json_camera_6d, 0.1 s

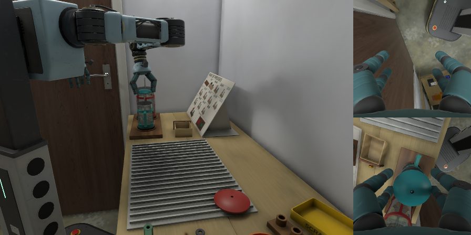R -155 -131 1085, 13 99 8, -91 15 -39, 64, tips 19 -40 131, 19 40 131, -19 43 131, -19 -43 131. L -515 -180 1194, 1 95 32, -17 31 -93, 80, tips 19 48 131, 19 -48 131, -19 -48 131, -19 48 131. Base. Camera 1201, -1 -95 -32
{"right": {"position": [-0.155, -0.131, 1.085], "rotation": [0.400, 0.027, -0.916, -0.908, 0.150, -0.392], "gripper": 0.064, "thumb": [0.019, -0.040, 0.131], "index": [0.019, 0.040, 0.131], "middle": [-0.019, 0.043, 0.131], "ring": [-0.019, -0.043, 0.131]}, "left": {"position": [-0.515, -0.180, 1.194], "rotation": [0.986, 0.048, -0.162, -0.169, 0.314, -0.934], "gripper": 0.080, "thumb": [0.019, 0.048, 0.131], "index": [0.019, -0.048, 0.131], "middle": [-0.019, -0.048, 0.131], "ring": [-0.019, 0.048, 0.131]}, "base": [0.000, 0.000, 0.000]}

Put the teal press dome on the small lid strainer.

{"right": {"position": [-0.155, -0.131, 1.085], "rotation": [0.400, 0.027, -0.916, -0.908, 0.151, -0.392], "gripper": 0.064, "thumb": [0.019, -0.040, 0.131], "index": [0.019, 0.040, 0.131], "middle": [-0.019, 0.007, 0.123], "ring": [-0.019, -0.006, 0.123]}, "left": {"position": [-0.514, -0.180, 1.193], "rotation": [0.986, 0.048, -0.162, -0.169, 0.315, -0.934], "gripper": 0.080, "thumb": [0.019, 0.048, 0.131], "index": [0.019, -0.048, 0.131], "middle": [-0.019, -0.048, 0.131], "ring": [-0.019, 0.048, 0.131]}, "base": [0.000, 0.000, 0.000]}
